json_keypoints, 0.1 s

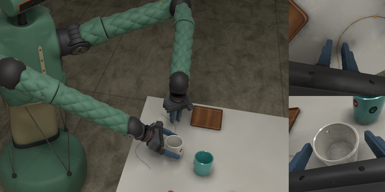R 819 429 869, 33 80 -50, 93 -38 0, 110. L 654 518 847, 0 0 -100, -2 -100 0, 20. Camera 1862 -239 2110, -70 35 -62, 42 91 3
{"right": {"points": [779.3, 332.4, 928.4, 758.5, 453.3, 868.7, 878.8, 404.0, 868.5]}, "left": {"points": [654.4, 518.3, 967.3, 653.5, 498.0, 847.4, 654.5, 538.3, 847.3]}}

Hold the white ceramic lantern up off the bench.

{"right": {"points": [778.7, 333.0, 928.6, 757.9, 453.8, 868.6, 878.2, 404.5, 868.5]}, "left": {"points": [654.0, 518.9, 967.4, 653.2, 498.6, 847.5, 654.2, 538.9, 847.4]}}
